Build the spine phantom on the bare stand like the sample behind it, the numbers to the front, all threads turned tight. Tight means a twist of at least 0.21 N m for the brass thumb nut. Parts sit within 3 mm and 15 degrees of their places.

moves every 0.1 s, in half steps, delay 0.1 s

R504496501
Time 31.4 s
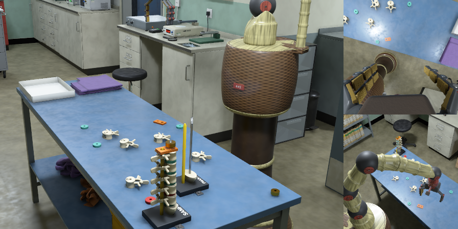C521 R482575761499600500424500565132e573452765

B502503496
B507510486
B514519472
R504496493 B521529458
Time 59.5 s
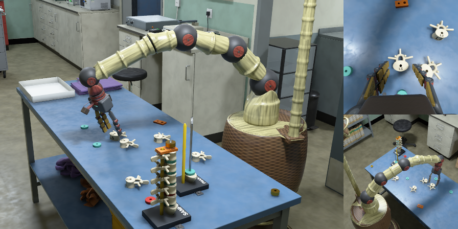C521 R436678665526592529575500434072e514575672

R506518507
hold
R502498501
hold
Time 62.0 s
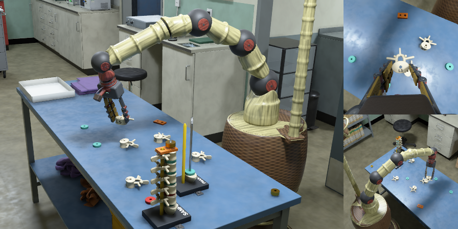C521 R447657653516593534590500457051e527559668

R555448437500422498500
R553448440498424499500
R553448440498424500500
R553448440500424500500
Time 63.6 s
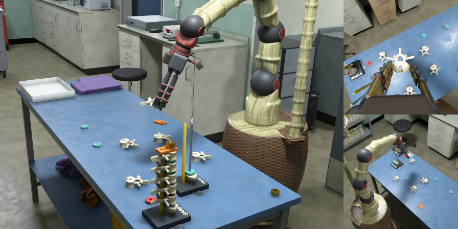C521 R491618601462592495485499599051e586525677

R574450414497442497500
R585454401498460499500
R588468396500480500500
R583484403
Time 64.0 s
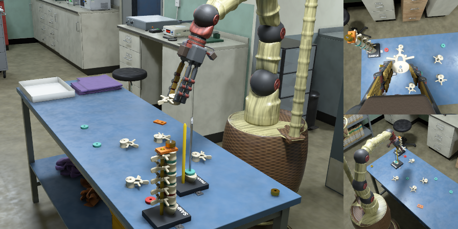C521 R506609583466592482451499587051e591523679

R566494426
R546498452
R523498478
hold
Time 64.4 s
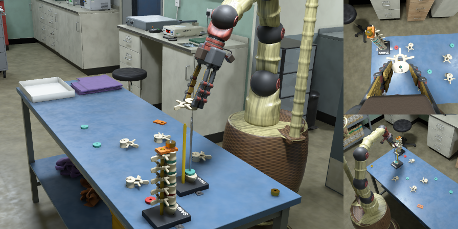C521 R518608569467593482450499586051e592524673

hold
hold
hold
hold
R501496504
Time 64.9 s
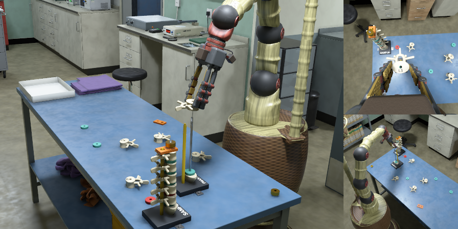C521 R519608568467593481450500586051e592524672

hold
hold
hold
R501512504
R501526504500498500500
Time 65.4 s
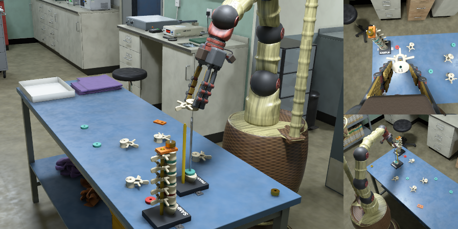C521 R518608569467593481450500587051e592524672

R501532504
R500524502
R501516504
R503510503
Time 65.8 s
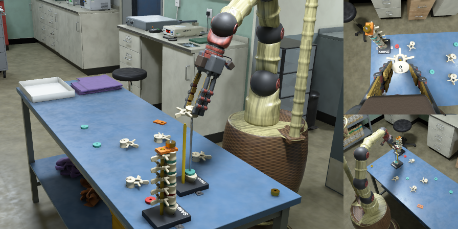C521 R518615569467593481449500586051e591525671

R503508503
R502508501
hold
hold
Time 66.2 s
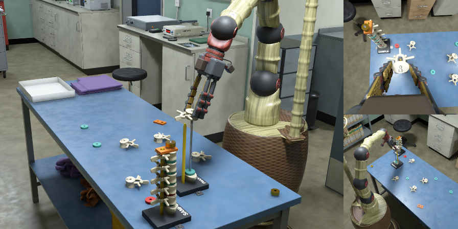C521 R518617569467593481449500586051e591525671

hold
R501520504
R501546504
R501572504
R500576502
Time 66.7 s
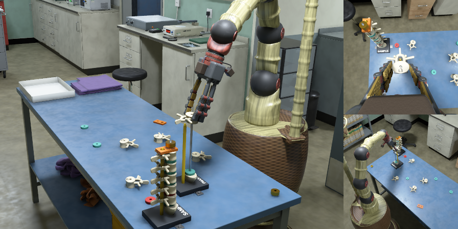C521 R518622569468593481449500586051e590526670

R500578502
R500578502
R500578502
R499578502
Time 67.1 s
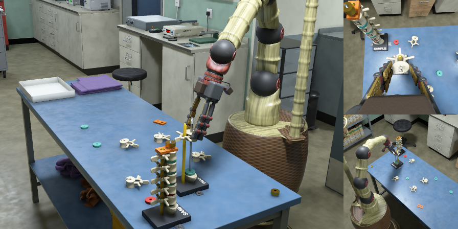C521 R518638569467593481449500586051e587529665

R500580502
R500578502
R500572502
R500564502
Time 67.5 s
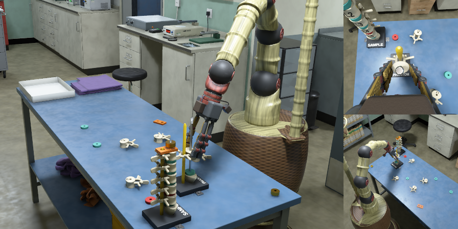C521 R518655569467593481449500586051e584533659

R501548504
R501528504
R501510504
hold
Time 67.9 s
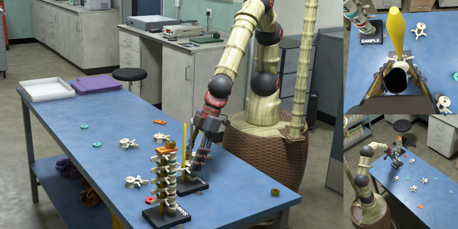C521 R518666569467593481449500586051e582537655

hold
R500498502500500500514
hold
hold
hold
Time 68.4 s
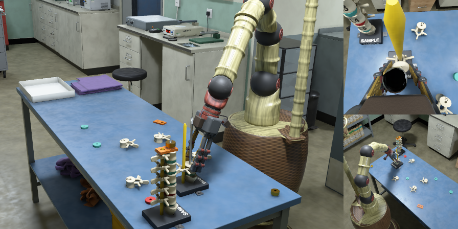C521 R518666569467593481449500586052e581537655

hold
hold
hold
hold
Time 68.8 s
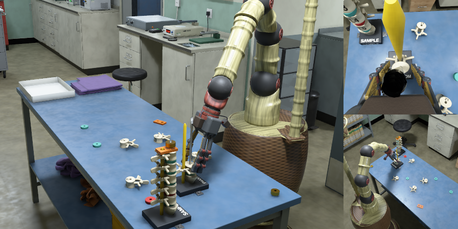C521 R518666569467593481449500586065e581537655

R522486515
R548476529
R579454546
R591434554
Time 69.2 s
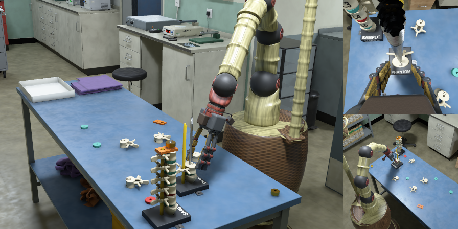C521 R524664572467593481449500586065e584535658

R573400544504500493500
R544372526509500485500
R515352509511500479500
R505350503515500476500
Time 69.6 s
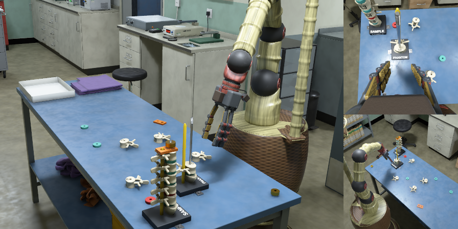C521 R537643580472594483449500586065e594527673

R502352501515502476500
R504362501513502478500
R502392501509500485500
R501424504504500493500
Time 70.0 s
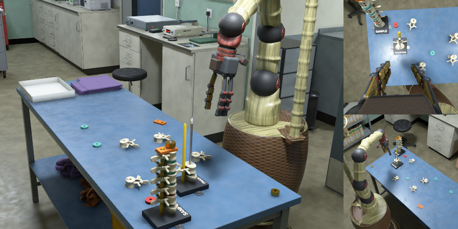C521 R537616580486599492449500586065e595523676

R501460504
R500482502501500498500
hold
hold
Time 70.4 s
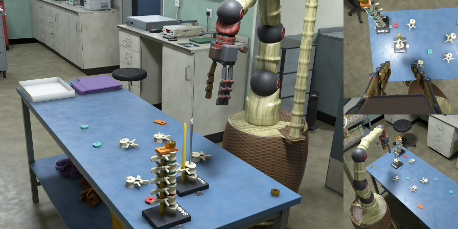C521 R537609580489599493449500586065e594522676

hold
R482494492499494502491
R457496477499484502500
R436498464497464503500
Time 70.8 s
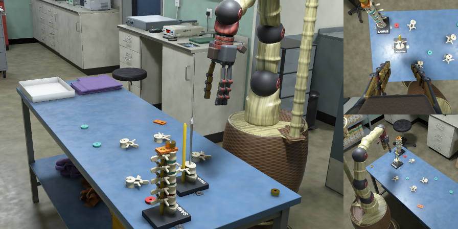C521 R535609578488599493447500585065e594523675

R426500458495446505500
R424496457492432508500
R426494458489428507500
R425494456487426505500
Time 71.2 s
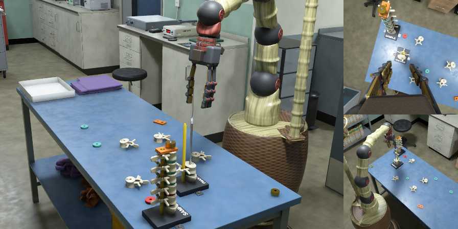C521 R520609569489598485419500559056e586525668

R423496455487426505500
R423496455487426505500
R425498456488426503500
R428498458488426501500
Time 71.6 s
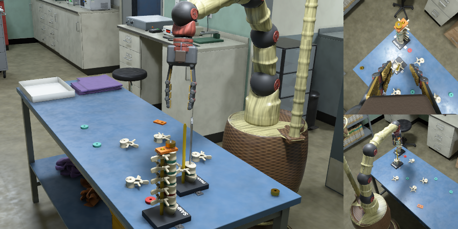C521 R504609560498597474401501511056e575530660

R428502458487428499500
R430512459487428499500
R433532461487434499500
R440568465491456498500
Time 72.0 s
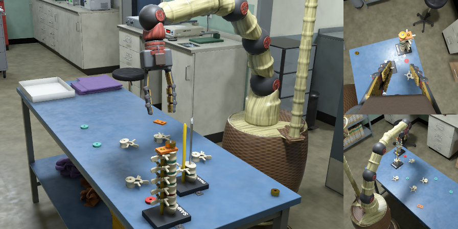C521 R490611551513594470408501462056e558542649

R450602473496482499500
R473626484498496500500
R493634496
R505638505
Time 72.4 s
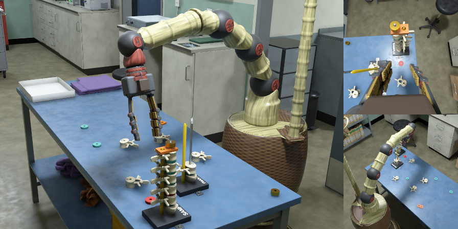C521 R480632545519593470414501449056e545556640

R505638505
R503634503
R502624501
R506600499
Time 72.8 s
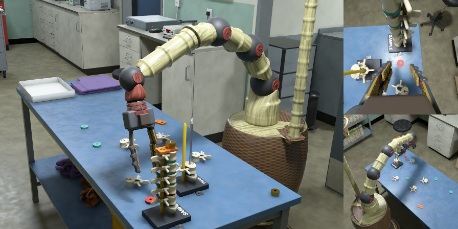C521 R481660546518593469414500449056e542563637

R509574496
R512554491
R514550488
R513546486
